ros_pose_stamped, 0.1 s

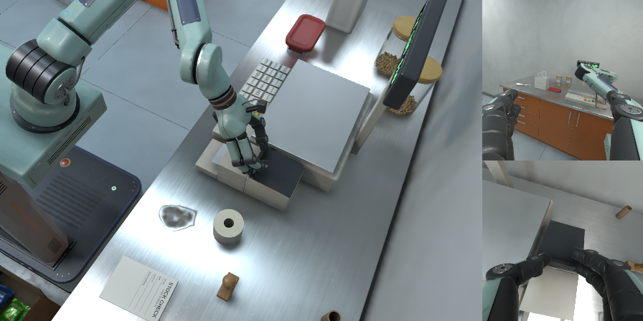R 165 -760 141, 0 -59 -81, -98 -16 12, 38, tips 0 -33 176, 15 22 176, -15 33 178. L 411 114 423, 31 -95 -9, -93 -32 18, 152, tips 0 92 177, 15 -91 178, -15 -91 178. Camera -334 -889 948, 49 17 -85, 45 -89 8
right_pose: {position: {x: 0.1651, y: -0.7600, z: 0.1414}, orientation: {x: 0.737, y: -0.602, z: 0.195, w: 0.238}}
right_gripper: {position: 0.0379}
right_thumb: {thumb_x: 0.0000, thumb_y: -0.0326, thumb_z: 0.1759}
right_index: {index_x: 0.0152, index_y: 0.0224, index_z: 0.1756}
right_middle: {middle_x: -0.0152, middle_y: 0.0332, middle_z: 0.1780}
left_pose: {position: {x: 0.4109, y: 0.1138, z: 0.4235}, orientation: {x: 0.633, y: -0.378, z: 0.508, w: 0.445}}
left_gripper: {position: 0.1523}
left_thumb: {thumb_x: 0.0000, thumb_y: 0.0920, thumb_z: 0.1766}
left_index: {index_x: 0.0152, index_y: -0.0906, index_z: 0.1780}
left_middle: {middle_x: -0.0152, middle_y: -0.0906, middle_z: 0.1780}

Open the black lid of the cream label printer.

right_pose: {position: {x: 0.1637, y: -0.7676, z: 0.1613}, orientation: {x: 0.737, y: -0.602, z: 0.196, w: 0.238}}
right_gripper: {position: 0.0232}
right_thumb: {thumb_x: 0.0000, thumb_y: -0.0220, thumb_z: 0.1730}
right_index: {index_x: 0.0152, index_y: 0.0222, index_z: 0.1757}
right_middle: {middle_x: -0.0152, middle_y: 0.0224, middle_z: 0.1758}
left_pose: {position: {x: 0.4105, y: 0.1140, z: 0.4236}, orientation: {x: 0.633, y: -0.378, z: 0.508, w: 0.445}}
